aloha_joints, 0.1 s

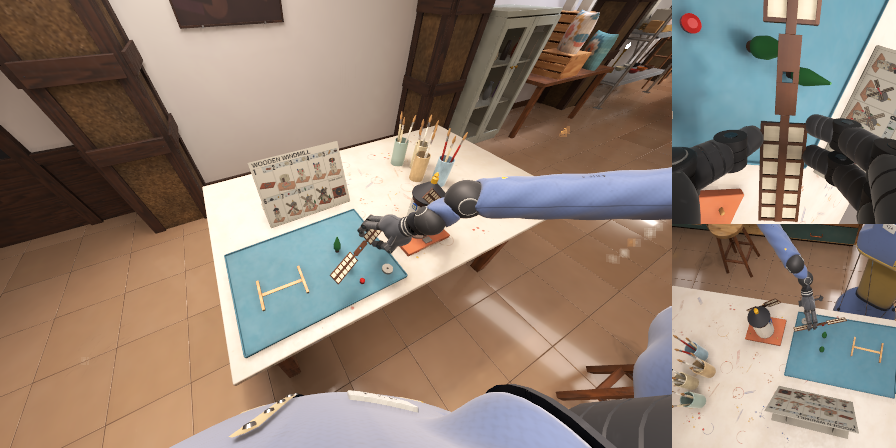R joints 91 61 -112 134 -35 -28 95, 641 -158 153, 45 43 -78, 48 62 62, 36, tips 0 -30 176, 15 28 178, -15 28 178. Torso joints 723. Base. Head -3 47. Camera 135 -11 778, 68 -3 -73, -5 -100 0
[1.585, 1.066, -1.959, 2.334, -0.612, -0.495, 1.661, 0.24, 0.000, -0.030, 0.176, 0.015, 0.028, 0.178, -0.015, 0.028, 0.178, 0.723, 0.000, 0.000, 0.000, -0.048, 0.821]

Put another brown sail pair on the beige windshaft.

[1.528, 1.209, -1.977, 2.335, -0.432, -0.461, 1.382, 0.14, 0.000, -0.012, 0.170, 0.015, 0.014, 0.173, -0.015, 0.013, 0.174, 0.721, 0.000, 0.000, 0.000, -0.045, 0.821]
